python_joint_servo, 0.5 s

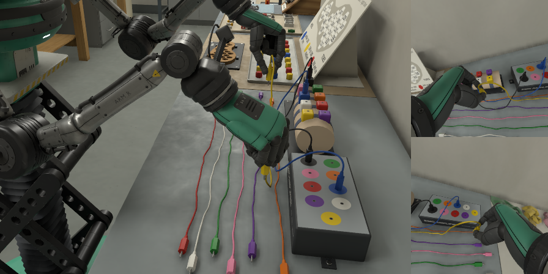R joints 28 13 2 103 14 -84 24, 580 -257 158, 13 25 -96, 95 -31 4, 0, tips 15 36 124, 16 58 125, 7 45 62, -10 43 56, -22 42 51. L joints 42 8 -29 100 6 -92 53, 581 58 200, 12 -25 -96, -95 -31 -4, 0, tips 17 -37 124, 16 -58 125, 7 -45 63, -10 -43 56, -22 -42 51. Torso joints 310. Base. Camera 555 -814 508, -12 86 -49, 99 14 1
right.servo_j([0.482, 0.221, 0.034, 1.789, 0.238, -1.472, 0.422])
right.gripper.move(0.000)
right.move_thumb(0.015, 0.036, 0.124)
right.move_index(0.016, 0.058, 0.125)
right.move_middle(0.007, 0.045, 0.062)
right.move_ring(-0.010, 0.043, 0.056)
right.move_little(-0.022, 0.042, 0.051)
left.servo_j([0.728, 0.145, -0.503, 1.738, 0.107, -1.599, 0.932])
left.gripper.move(0.000)
left.move_thumb(0.017, -0.037, 0.124)
left.move_index(0.016, -0.058, 0.125)
left.move_middle(0.007, -0.045, 0.063)
left.move_ring(-0.010, -0.043, 0.056)
left.move_little(-0.022, -0.042, 0.051)
torso.move(0.310)
base.move(0.000, 0.000, 0.000)

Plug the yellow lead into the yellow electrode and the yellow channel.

right.servo_j([0.601, 0.218, 0.018, 1.568, 0.238, -1.382, 0.393])
right.move_thumb(0.018, 0.050, 0.119)
right.move_index(0.018, 0.043, 0.120)
left.servo_j([0.826, 0.180, -0.593, 1.588, 0.169, -1.500, 0.994])
left.move_thumb(0.020, -0.065, 0.111)
left.move_index(0.021, -0.029, 0.110)
left.move_ring(-0.010, -0.042, 0.056)
